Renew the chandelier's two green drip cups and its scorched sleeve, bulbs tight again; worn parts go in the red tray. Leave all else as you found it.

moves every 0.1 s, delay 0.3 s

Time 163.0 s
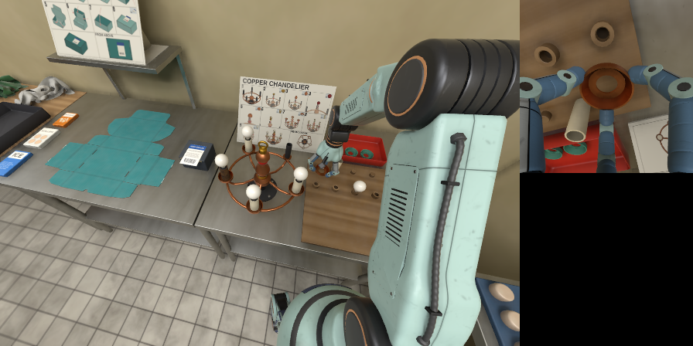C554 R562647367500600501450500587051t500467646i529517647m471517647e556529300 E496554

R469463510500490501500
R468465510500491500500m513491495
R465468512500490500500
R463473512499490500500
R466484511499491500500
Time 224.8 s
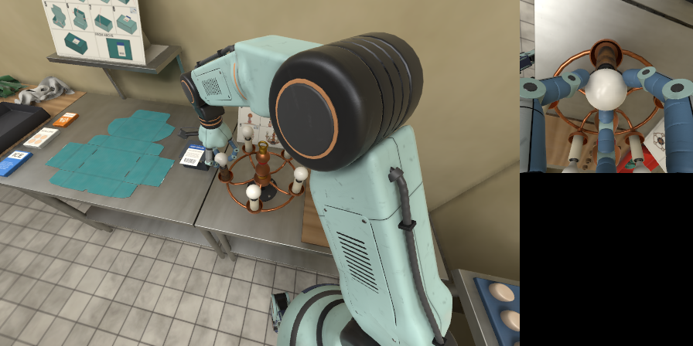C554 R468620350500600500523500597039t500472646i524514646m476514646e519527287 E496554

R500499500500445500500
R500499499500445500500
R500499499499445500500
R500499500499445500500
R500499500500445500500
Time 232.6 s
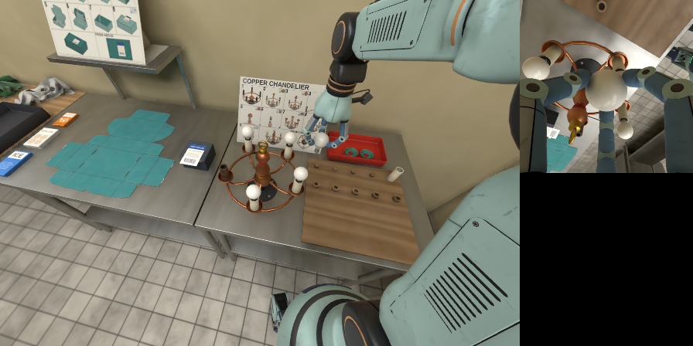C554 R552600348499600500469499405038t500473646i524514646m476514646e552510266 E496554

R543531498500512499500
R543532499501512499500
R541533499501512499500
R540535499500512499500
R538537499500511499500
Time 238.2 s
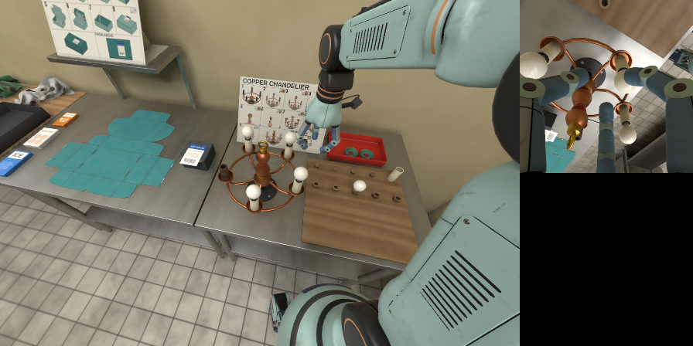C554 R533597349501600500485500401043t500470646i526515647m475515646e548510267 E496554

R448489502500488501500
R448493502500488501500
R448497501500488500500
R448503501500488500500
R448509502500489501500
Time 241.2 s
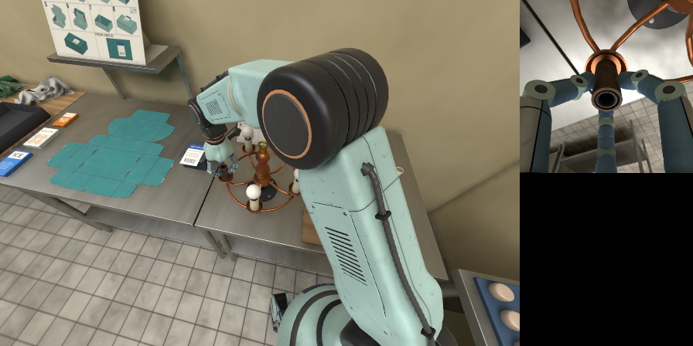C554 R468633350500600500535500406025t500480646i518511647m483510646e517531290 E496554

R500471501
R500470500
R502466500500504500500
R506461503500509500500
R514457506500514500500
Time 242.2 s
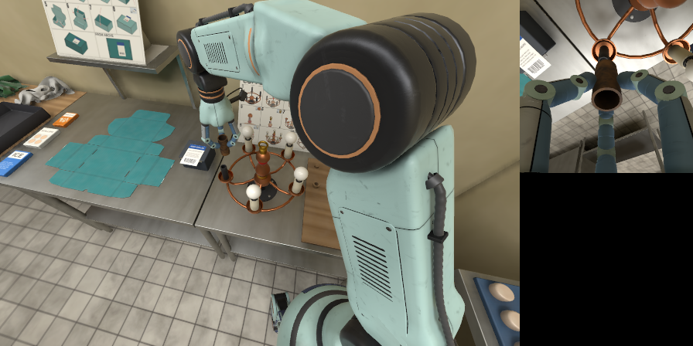C554 R475597353499600501513501401025t500480646i518511647m483510646e526521283 E496554

R544475519500524499500t500510496
R545479519500524500500
R547482520500525500500
R548485520500525499500
R547489520500524499500
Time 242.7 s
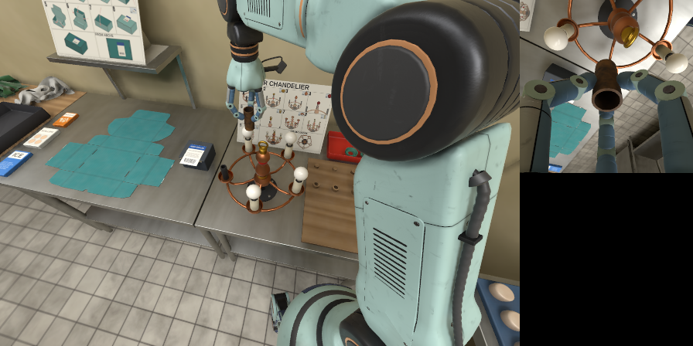C554 R500580364499600500465500406024t500480646i518510646m483510646e535520284 E496554

R548492521500524499500
R549495521500525499500
R550497521500525499500
R549500521500524499500
R548503521500524499500
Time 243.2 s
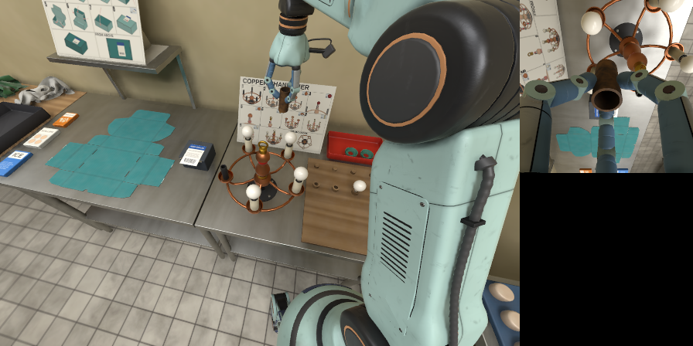C554 R523574374499600500430499429024t500480646i518510646m483510646e543523291 E496554

R549508521501524500500
R549511521501523500500
R547514520500523499500
R546519520500523499500
R544523519500522499500
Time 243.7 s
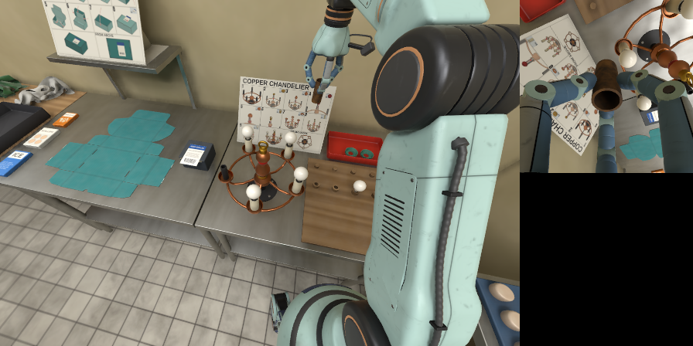C554 R553577386499600500404499471024t500480646i518510646m483510646e553530301 E496554

R542526518500521499500
R540531517501520499500
R537536516501520500500
R533540514500519500500
R529543513500519499500
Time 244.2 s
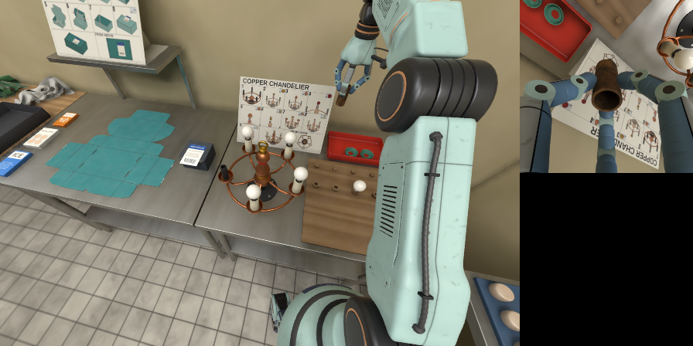C554 R576590396500600500401500512024t500480646i518510646m483510646e564544312 E496554

R525546511501518499500
R520548509501517500500
R516549506500516500500
R513553505500516499500
R508551504501515499500
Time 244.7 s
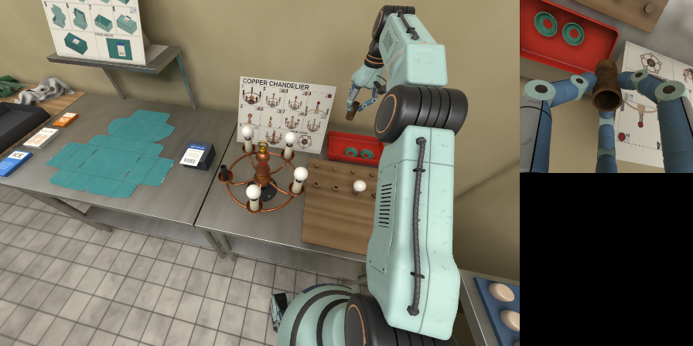C554 R591613403500600500411500545024t500480646i518510646m483510646e571557319 E496554

R504548502501513500500
R502541501500510500500
R501531501500506500500
R500517500501503500500
R500505500
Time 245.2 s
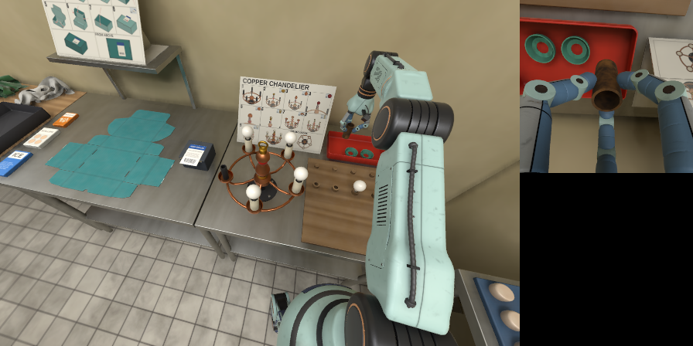C554 R596640404500600499425500567024t500480646i518510646m483510646e574565322 E496554

hold
hold
hold
R500509500
R501519501
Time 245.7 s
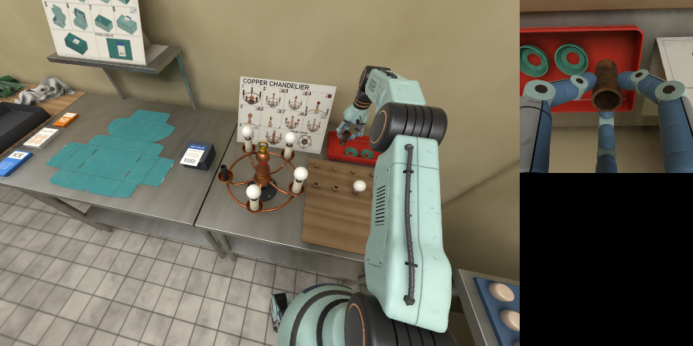C554 R596644405500600500427500569024t500480646i518510646m483510646e574566322 E496554

R501525502
R500524502
R500522501
R500519500
R500515500
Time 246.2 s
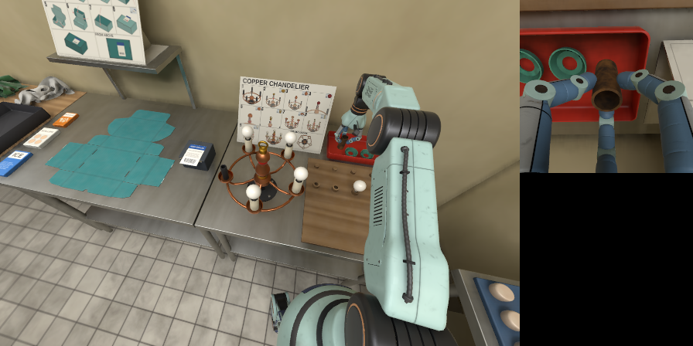C554 R596653405500600500427500569024t500480646i518510646m483510646e574571324 E496554

R500510500
R500504500
hold
R500502500
hold
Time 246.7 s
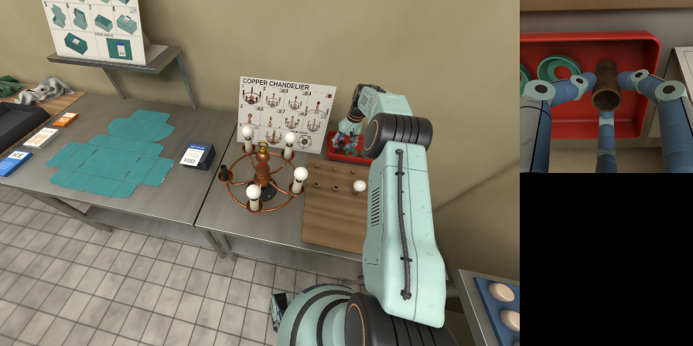C554 R596660405500600500427500569024t500480646i518510646m483510646e575574325 E496554

hold
R500500500
hold
hold
hold
R500500500
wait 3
R500501500t500507497i492494496m509495496
R500502500500499500500t500502499i497498499m503498499
Rt500499500i501501500m499501500
R500500500t500497500i503502500m497502500
R500489500t500495500i505503500m495503500
R500475500t500493500i506503500m494504500
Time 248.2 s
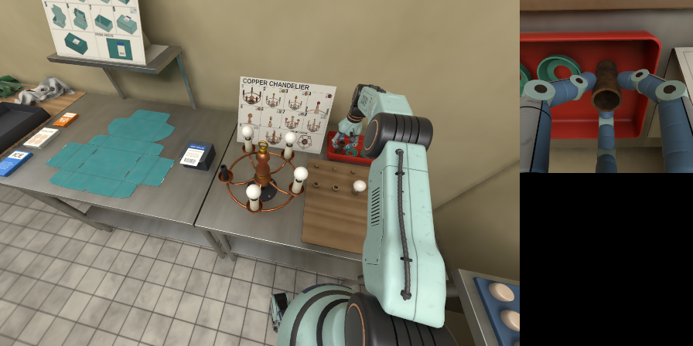C554 R596660405500600500427499568026t500479646i519511646m482510646e575574325 E496554

R503463498500501500500t500495500i503502500m496503500
R507458494499502500500t500496500i503502500m496502500
R516460486499504500500
R525465478500506500500
R531472471500507500500
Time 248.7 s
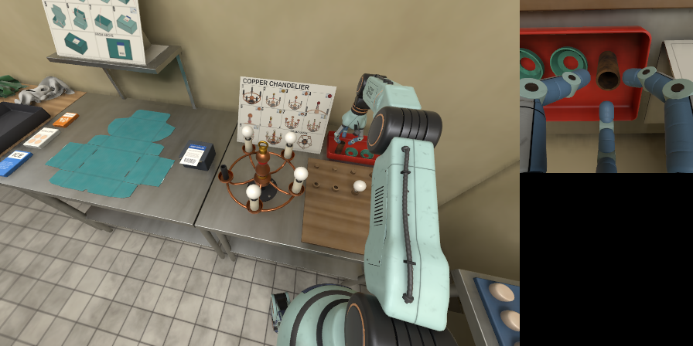C554 R597646404500600500428500569040t500472646i524514646m476514646e575567322 E496554

R535478468500508500500
R536485468499509500500
R537489467499509500500
R537494466499509500500
R538498465500509499500
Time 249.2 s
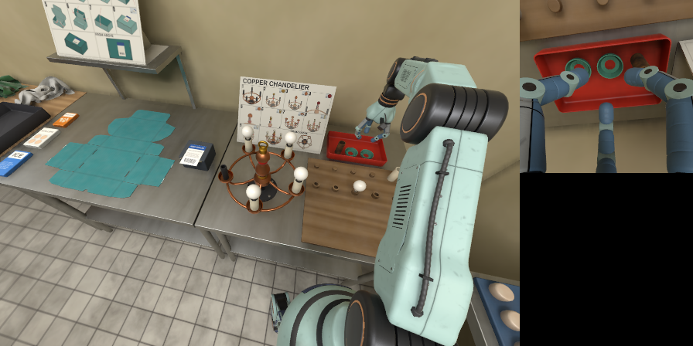C554 R614632389500600501438499578043t500470646i526515646m474515646e581549311 E496554

R538504466500509499500
R537509467499510500500
R533518471499509500500
R528526475500508500500
R519527483500505500500
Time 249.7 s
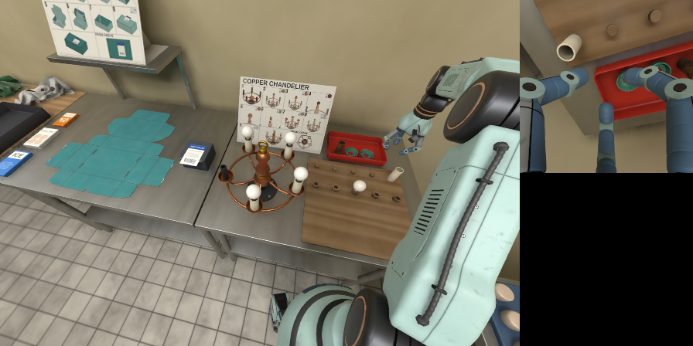C554 R636633369500600500454500589043t500470646i526515646m474515646e590542302 E496554

R509523492500503499500
R502514497
R500505499
hold
hold
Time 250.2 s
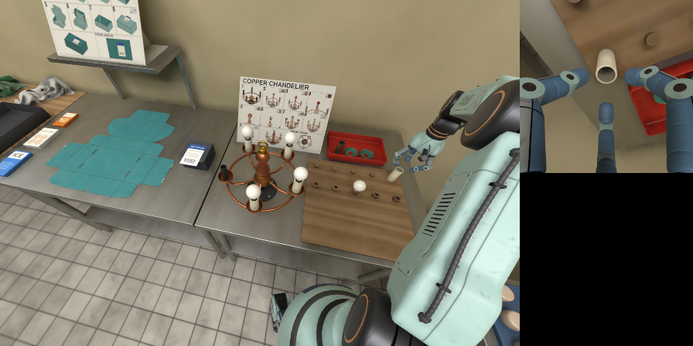C554 R643644363500600500460500592043t500470646i526515646m474515646e595545301 E496554

hold
R501509502
R501518503
R501522503
R501522501t500504500i496497500m504498500
R501520500
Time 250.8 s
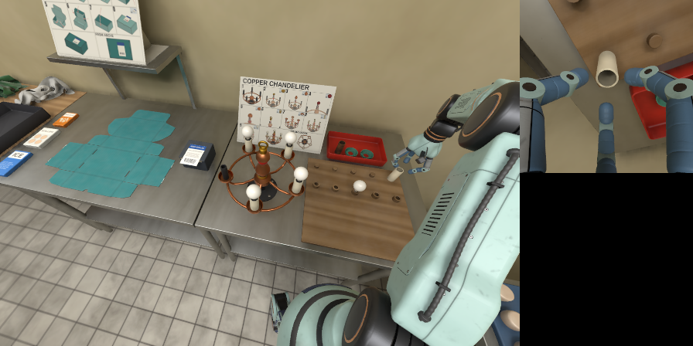C554 R643649364500600500460500592043t500470646i526515646m474515646e596547302 E496554

R500518500t500504500
R500510500t500504500i496498500m504498500
R500503500t500504500i496498500
Rt500504500i496498500m504498500
Rt500504500i496498500m504498500
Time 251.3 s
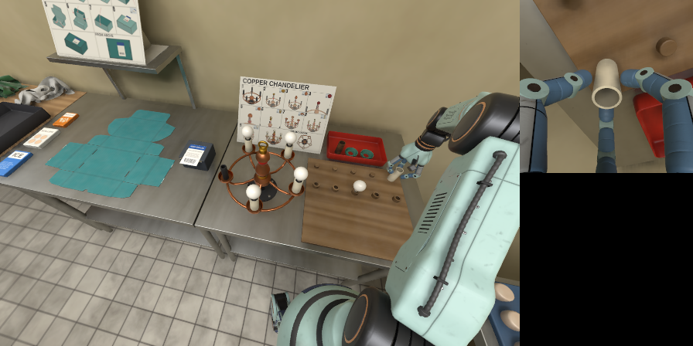C554 R644657364500600500460500592032t500476646i521512646m479512646e598552304 E496554

Rt500504500i496498500m504498500
Rt500501500i498498499m502499499
Rt500505497i492495496m507496496
Rt500509495i487492493m512493493
Rt500510495i487492493m513492493
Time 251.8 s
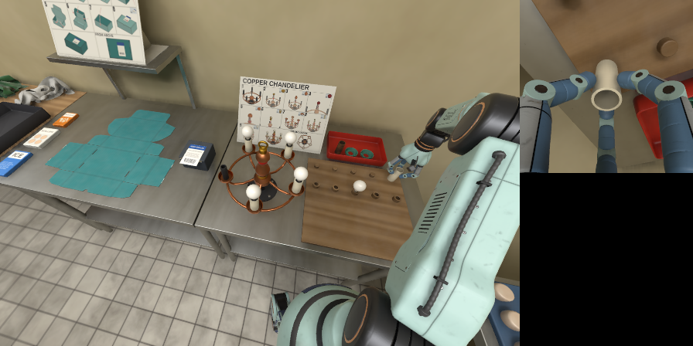C554 R644657364500600500460500592026t500479647i518511647m481511647e598552304 E496554

Rm512493494
R500499500
R500491500
R500482500
R499477500
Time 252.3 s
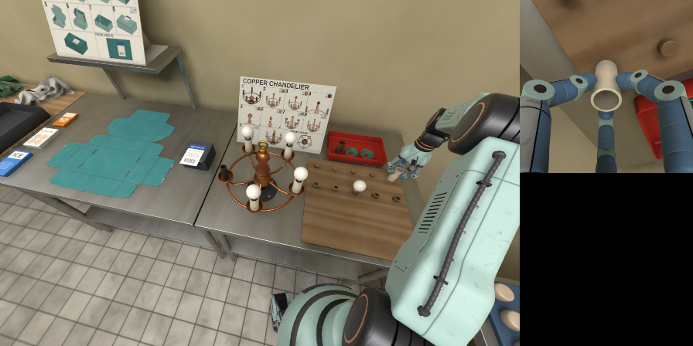C554 R644657364500600500460500592024t500480646i517510646m482510646e598552304 E496554

R496474500499499500500
R486468499499497501500
R474463499500496501500
R465463498500495500500
R461465497500493500500
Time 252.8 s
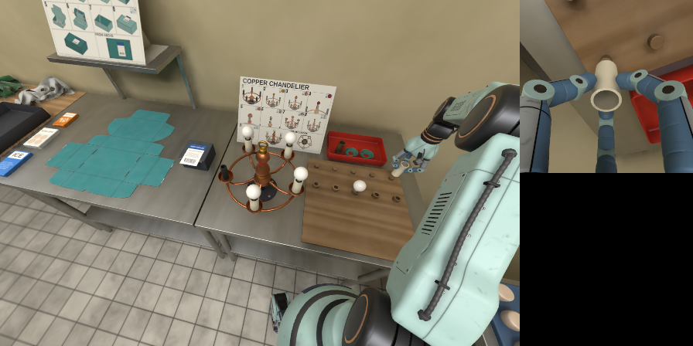C554 R641645364500600500458500591024t500480646i517510646m482510646e594545301 E496554

R458467497500492500500
R456468496499492501500
R455470496499492501500
R456471497500492500500
R455472497500491500500
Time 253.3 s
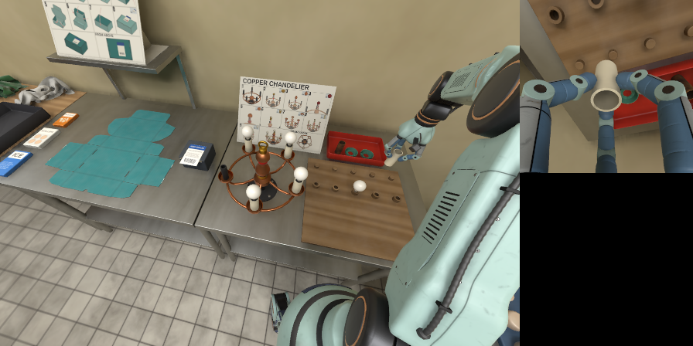C554 R620626362500600500447500585024t500480646i517510646m482510646e579529293 E496554

R454473497499491501500
R453475497499490501500
R453475497499490501500
R453476496500490501500
R452476496500489501500
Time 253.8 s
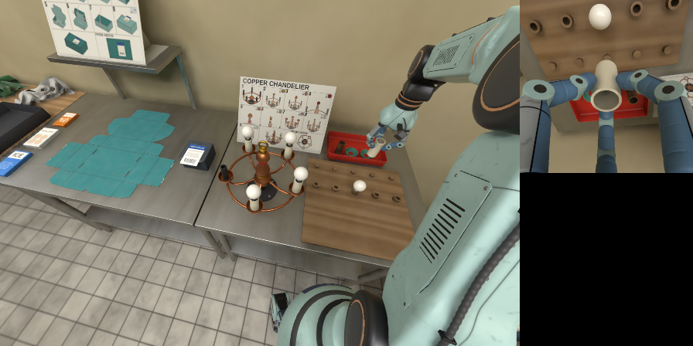C554 R595611360501600500434500575024t500480646i517510646m482510646e566519284 E496554

R451478497500489501500
R451479497499489501500
R451479497499488500500
R451480497500487500500
R450481496500487501500
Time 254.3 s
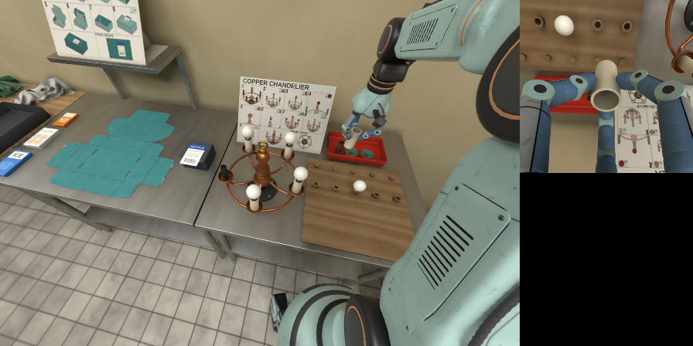C554 R569598358500600500420500560024t500480646i517510646m482510646e556513276 E496554

R449482496500488501500
R449484497500488501500
R449485497499487501500
R449487496499487501500
R449488497500487501500
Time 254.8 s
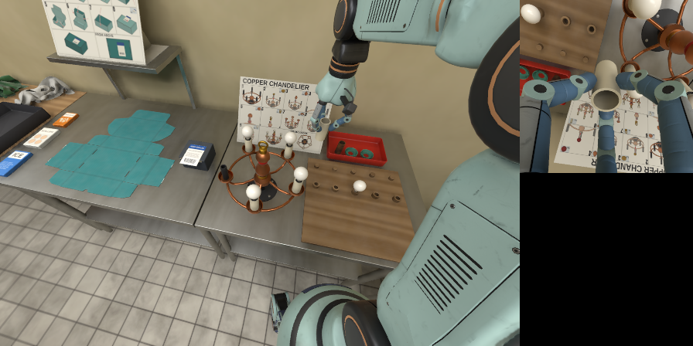C554 R541588356501600500408500540024t500480646i517510646m482510646e549511271 E496554

R447490496500487501500
R447492496500487501500
R446495496500487501500
R447498497500488501500
R448502497500489501500
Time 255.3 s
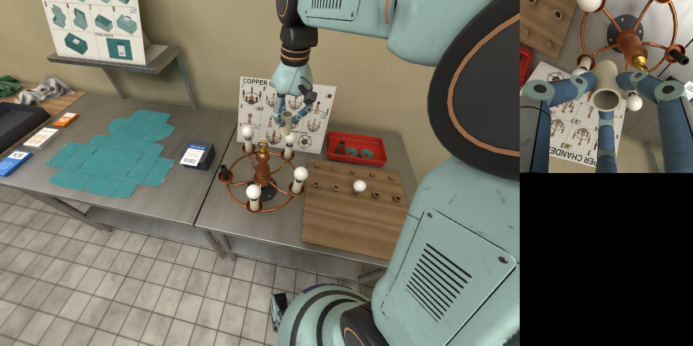C554 R513582354500600500401500516024t500480646i517510646m482510646e542513273 E496554

R447507496500489500500
R450514496500489500500
R451521496500490501500
R458530497500491501500
R466538497500493501500
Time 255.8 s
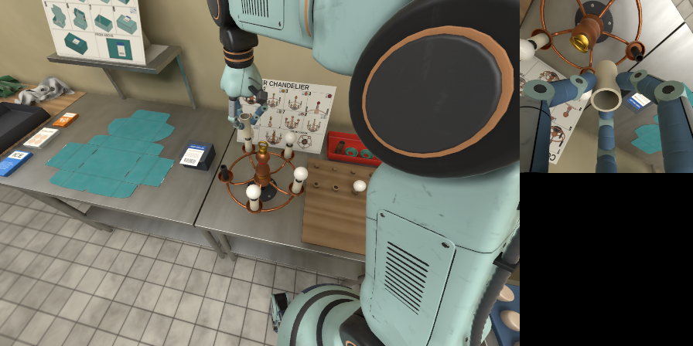C554 R485585352501600500400501495024t500480646i517510646m482510646e530518279 E496554

R476545498500495501500
R485547499500497501500
R493540499500498501500
R497530499
R500516499
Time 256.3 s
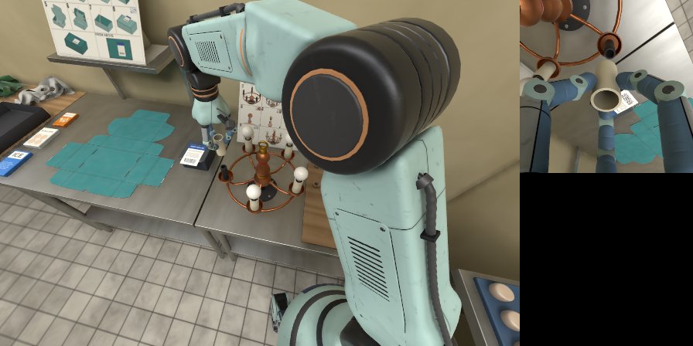C554 R468605351501600500401501483024t500480646i517510646m482510646e521525285 E496554

R500505500m512494495
hold
hold
hold
R502507499
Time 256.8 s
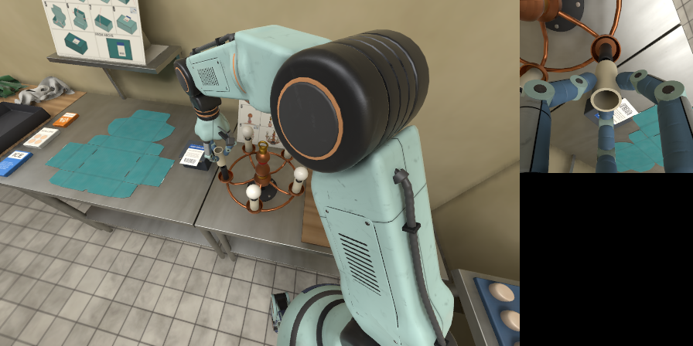C554 R467614351500600500402500482024t500480646i517510646m482510646e519526286 E496554

R504513498
R503513498
R501510499
R500511500
R500514500
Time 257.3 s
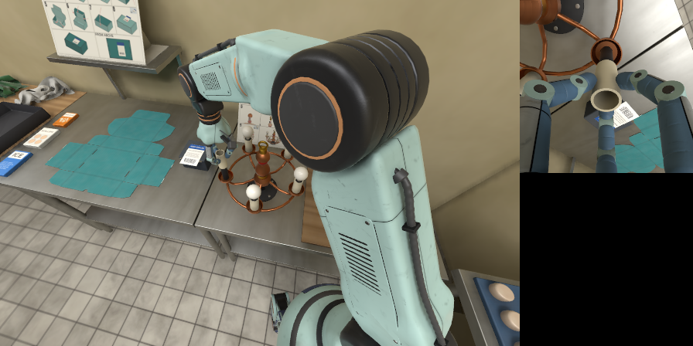C554 R468618350500600500402500482024t500480646i517510646m482510646e519526286 E496554

R500521500
R500525500
R500526500
R501523499
R501517499
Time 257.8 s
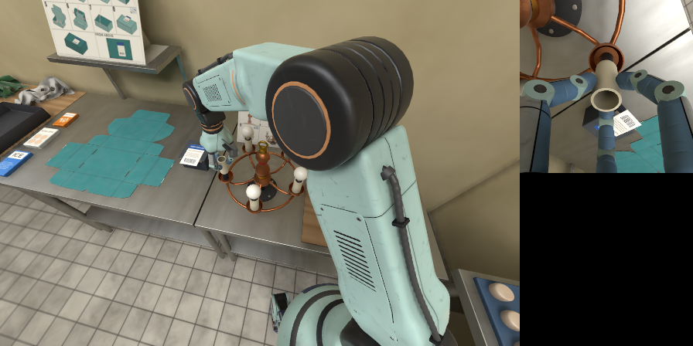C554 R468629350500600500402500482024t500480646i517510646m482510646e518529289 E496554

R500509500
R500504500
hold
hold
hold
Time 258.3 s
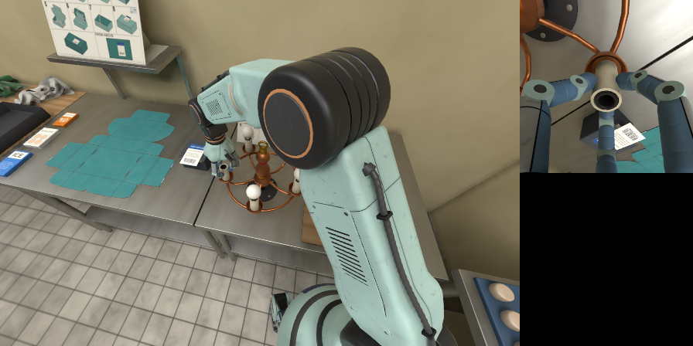C554 R468635350500600500402500482024t500480646i517510646m482510646e516531291 E496554

hold
R500501500500499500500t500504498i494496497m507497497
Rt500499500i499500500m501500500
Rt500498500i502501500m498501500
R500498500t500496500i504502500m496502500
R500487500t500496500i504502500m496502500
R500472500
R501459500t500498500i503502500m498502500
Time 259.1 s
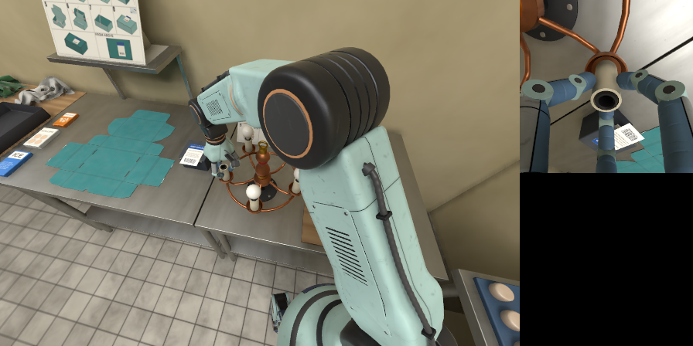C554 R468635350500600500402500481029t500477646i519511646m480511646e516531291 E496554

R503452500500501500500t500494500i506504500m495503500
R508449500500503500500t500489501i510506500m491505500
R515449500500504500500
R524452500500505500500m494503500
R533457500499507499500
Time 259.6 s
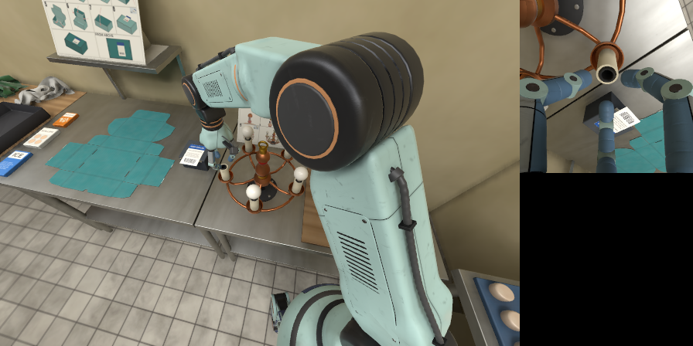C554 R469616350500600500402500482041t500471646i525515646m475514646e521524285 E496554

R541467499499508499500t500499500
R547475499500510500500
R552484499500511500500
R554492499499512499500
R555499499499513499500
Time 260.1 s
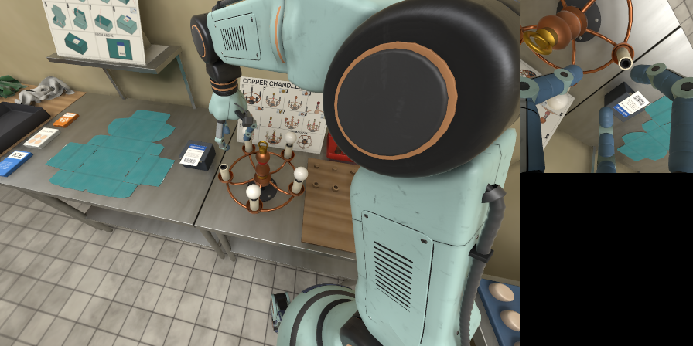C554 R486594350500600500400500495057t500463647i532519646m468518646e534516276 E496554

R554504499500513499500
R553508498500513499500
R553511498500514499500
R553514499500514499500
R552516499500514499500
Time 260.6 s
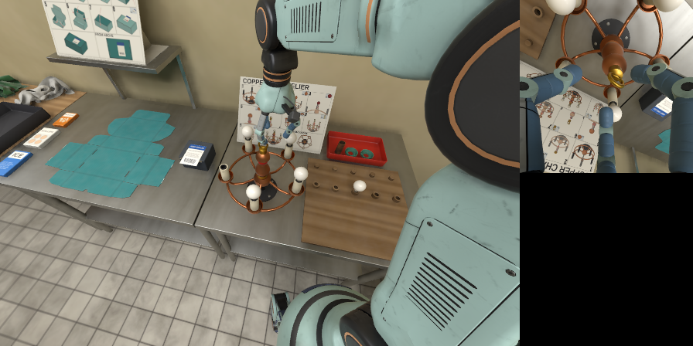C554 R515592349499600500402499518058t500463647i532519646m468518646e545511268 E496554

R552519498500514499500
R551521498500514499500
R550523498500514499500
R549524499500514499500
R548525499500514499500
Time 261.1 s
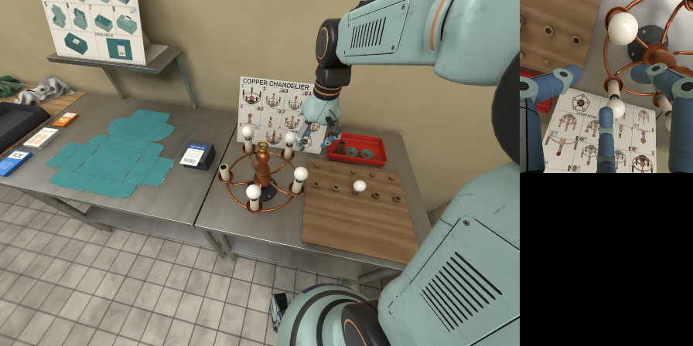C554 R546602348499600500411499545058t500463647i532519646m468518646e551510267 E496554

R547527499500513499500
R547529499500513499500
R545530499500512499500
R544532499500512499500
R542535499500511499500
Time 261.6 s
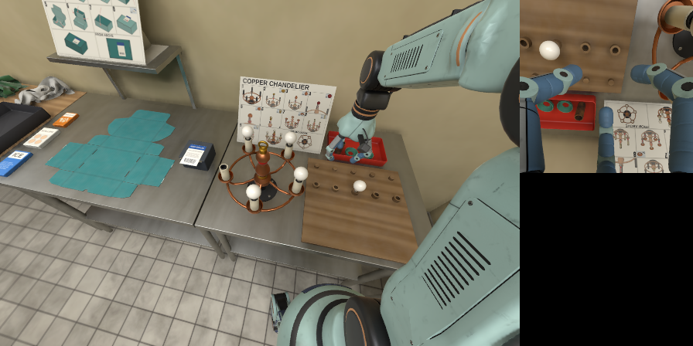C554 R573616347499600500425500567058t500463647i532519646m468518646e557512273 E496554

R539538499500510499500
R535539499501509499500
R524534499501507499500
R512527499500504499500
R505516500
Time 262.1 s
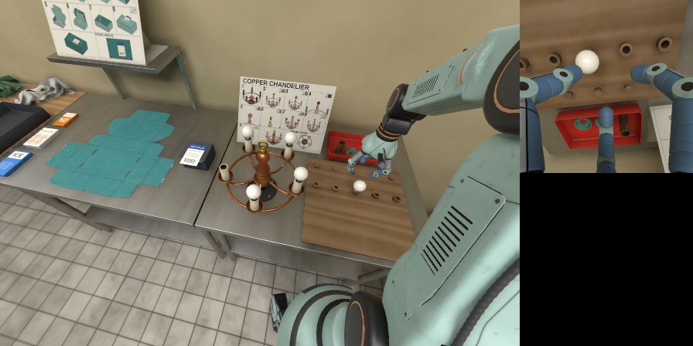C554 R595635347499600500440500580058t500463647i532519646m468518646e568519284 E496554

hold
hold
hold
hold
R500510501
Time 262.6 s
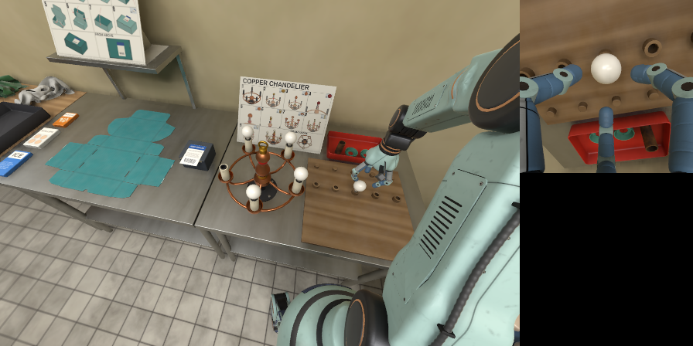C554 R598642347500600500443500582058t500463647i532519646m468518646e571522288 E496554

R501519502
R502523502
R502524501t500505500i496498500m504498500
R501522500
R500518500t500505500i496498500
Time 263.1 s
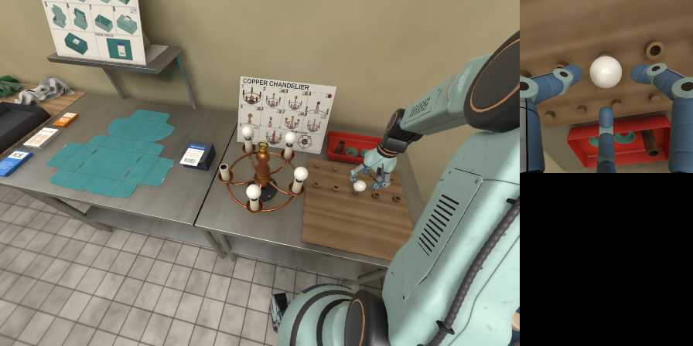C554 R599649347500600499443501582058t500463647i532519646m468518646e572525292 E496554

R499510500t500505500i497498500m504498500
Rt500505500i497498500m504498500
R500500500t500505500i497498500
Rt500505500i497498500m504498500
Rt500501500i501500500m500500501
